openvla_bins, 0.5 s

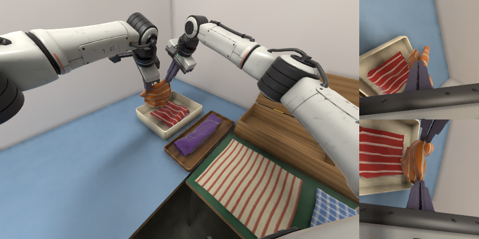R -53 -197 628, -41 37 83, -59 -80 6, 2. L -138 -139 564, -18 30 94, -45 -87 19, 2. Base. Head -15 42. Camera 437, 0 -74 -67

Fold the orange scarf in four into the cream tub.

159 161 117 118 137 119 8 159 160 117 108 144 119 0 128 128 128 128 128
